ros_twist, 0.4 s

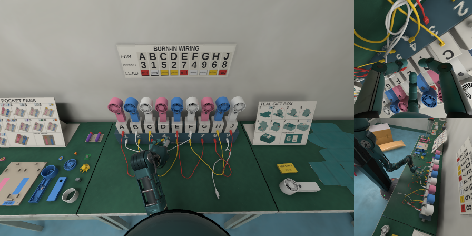R 541 70 136, 92 -13 -38, 40 34 85, 29, tips 0 -23 152, 20 11 152, -20 12 152. Base. Head 0 46. Camera 110 0 757, 70 0 -72, 0 -100 0

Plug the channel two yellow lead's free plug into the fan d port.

twist: {linear: {x: -0.014, y: -0.009, z: -0.018}, angular: {x: 0.83, y: -0.28, z: -0.68}}
gripper: {position: 0.029}
thumb: {thumb_x: 0.000, thumb_y: 0.000, thumb_z: 0.000}
index: {index_x: 0.000, index_y: 0.000, index_z: 0.000}
middle: {middle_x: 0.000, middle_y: 0.000, middle_z: 0.000}
cmd_vel: {linear: {x: 0.000, y: 0.000}, angular: {z: 0.000}}
head: {pan: 0.00, tilt: 0.00}
